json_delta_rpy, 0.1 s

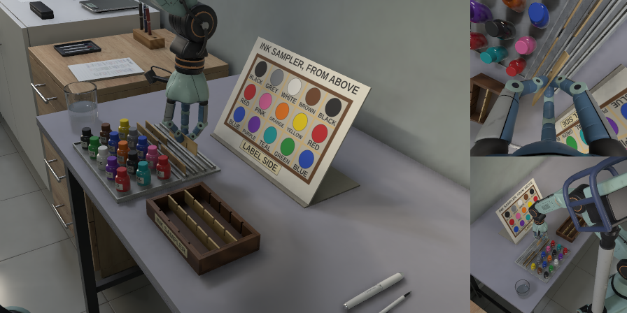R 478 232 827, -7 -4 -100, 85 52 -8, 0, tips 0 -9 146, 5 4 146, -5 4 145. Base. Camera 479 -731 1343, 10 86 -51, 100 -9 4

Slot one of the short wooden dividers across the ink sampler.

{"arm": {"position": {"x": 3.8, "y": -19.4, "z": 4.1}, "rotation": {"roll": 0.1, "pitch": 0.3, "yaw": 5.1}, "grip": 0.16}}
